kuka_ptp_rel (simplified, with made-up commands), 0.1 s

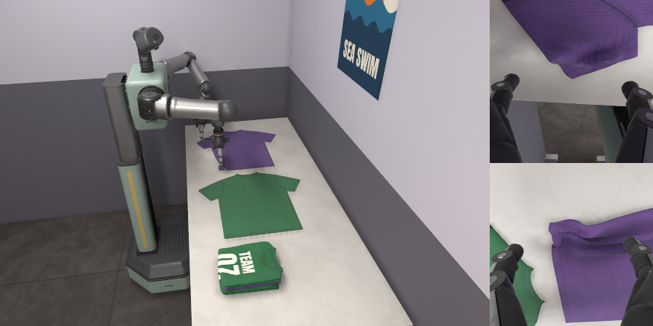R joints 88 15 -111 114 -70 -11 97, 383 -33 870, 0 0 -100, 0 100 0, 119, tips 0 -67 146, 23 102 130, 0 69 147, -23 99 132. L joints 89 63 -119 134 -71 -14 -112, 288 286 865, -14 0 -99, 0 -100 0, 121, tips 0 70 145, 23 -102 129, 0 -69 147, -23 -98 133. Torso joints 785. Base. Camera 278 -1762 1939, 12 83 -54, 99 -15 -1

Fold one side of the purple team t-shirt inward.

R: PTP_REL {A1 -0.12, A2 -0.06, A3 -0.06, A4 -0.20, A5 0.07, A6 -0.08, A7 -0.14}
R: GRIP(101.4)
R: SET_thumb({thumb_x 0.0, thumb_y 2.6, thumb_z 0.1})
R: SET_middle({middle_x 0.0, middle_y -3.6, middle_z 0.1})
L: PTP_REL {A1 -0.13, A2 -0.17, A3 0.01, A4 -0.12, A5 0.10, A6 -0.07, A7 0.04}
L: GRIP(103.8)
L: SET_thumb({thumb_x 0.0, thumb_y -3.1, thumb_z 0.1})
L: SET_middle({middle_x 0.0, middle_y 3.1, middle_z 0.2})
